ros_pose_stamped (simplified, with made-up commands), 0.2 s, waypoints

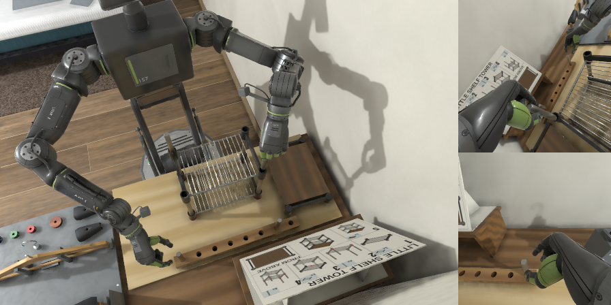R 657 -174 156, 21 59 -78, 94 -34 -1, 22, tips 15 21 124, 15 72 125, 7 44 74, -10 40 66, -21 39 60. L 550 208 373, 0 1 -100, -82 58 1, 4, tips 16 -34 124, 15 -60 126, 7 -45 64, -10 -43 56, -21 -40 53. Base. Camera 916 -64 1208, -44 18 -88, 40 92 -1
right_pose: {position: {x: 0.6574, y: -0.1737, z: 0.1559}, orientation: {x: -0.773, y: -0.542, z: -0.267, w: 0.192}}
right_gripper: {position: 0.0216}
right_thumb: {thumb_x: 0.0153, thumb_y: 0.0213, thumb_z: 0.1244}
right_index: {index_x: 0.0153, index_y: 0.0721, index_z: 0.1253}
right_middle: {middle_x: 0.0066, middle_y: 0.0437, middle_z: 0.0740}
right_ring: {ring_x: -0.0100, ring_y: 0.0403, ring_z: 0.0660}
right_little: {little_x: -0.0215, little_y: 0.0393, little_z: 0.0597}
left_pose: {position: {x: 0.5498, y: 0.2077, z: 0.3734}, orientation: {x: -0.460, y: 0.888, z: 0.006, w: 0.002}}
left_gripper: {position: 0.0039}
left_thumb: {thumb_x: 0.0161, thumb_y: -0.0336, thumb_z: 0.1242}
left_index: {index_x: 0.0154, index_y: -0.0604, index_z: 0.1261}
left_middle: {middle_x: 0.0067, middle_y: -0.0445, middle_z: 0.0637}
left_ring: {ring_x: -0.0100, ring_y: -0.0431, ring_z: 0.0564}
left_little: {little_x: -0.0210, little_y: -0.0398, little_z: 0.0531}
base: {forward: 0.0000, left: 0.0000, turn_left: 0.000}

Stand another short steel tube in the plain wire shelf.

right_pose: {position: {x: 0.6597, y: -0.1686, z: 0.1467}, orientation: {x: -0.773, y: -0.542, z: -0.267, w: 0.192}}
right_gripper: {position: 0.0133}
right_thumb: {thumb_x: 0.0153, thumb_y: 0.0293, thumb_z: 0.1234}
right_index: {index_x: 0.0153, index_y: 0.0640, index_z: 0.1243}
right_middle: {middle_x: 0.0066, middle_y: 0.0437, middle_z: 0.0730}
right_ring: {ring_x: -0.0100, ring_y: 0.0403, ring_z: 0.0640}
right_little: {little_x: -0.0215, little_y: 0.0393, little_z: 0.0587}
left_pose: {position: {x: 0.5505, y: 0.2068, z: 0.3723}, orientation: {x: -0.460, y: 0.888, z: 0.006, w: 0.002}}
left_gripper: {position: 0.0000}
left_thumb: {thumb_x: 0.0166, thumb_y: -0.0415, thumb_z: 0.1219}
left_index: {index_x: 0.0167, index_y: -0.0514, index_z: 0.1236}
left_middle: {middle_x: 0.0067, middle_y: -0.0446, middle_z: 0.0639}
left_ring: {ring_x: -0.0101, ring_y: -0.0432, ring_z: 0.0560}
left_little: {little_x: -0.0206, little_y: -0.0400, little_z: 0.0533}
base: {forward: -0.0001, left: 0.0001, turn_left: 0.000}
